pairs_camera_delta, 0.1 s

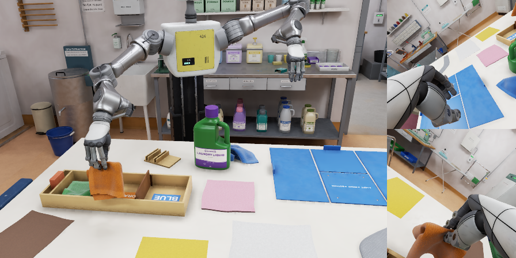R -309 123 1080, 1 96 26, -16 26 -95, 0, tips 16 37 135, 27 52 135, 6 54 136, -11 52 131. L 457 -240 1480, 4 92 39, -1 -39 92, 31, tips 15 -27 134, 25 -74 135, 7 -74 135, -11 -74 131. Base. Camera 746, -4 -92 -40

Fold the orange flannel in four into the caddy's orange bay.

R: position x=+4 y=+0 z=-1 rotation rx=+0.0 ry=-0.2 rz=+0.0 thumb thumb_x=+2 thumb_y=+23 thumb_z=-9 index index_x=-5 index_y=-13 index_z=-6 middle middle_x=+0 middle_y=-7 middle_z=-5 ring ring_x=+0 ring_y=+0 ring_z=+0 | L: position x=+4 y=+2 z=+0 rotation rx=+0.1 ry=-0.2 rz=+0.1 grip=-1 thumb thumb_x=+0 thumb_y=+0 thumb_z=+0 middle middle_x=+0 middle_y=+0 middle_z=+0 ring ring_x=+0 ring_y=+0 ring_z=+0 | base forward=+0 left=+0 turn_left=+0.0
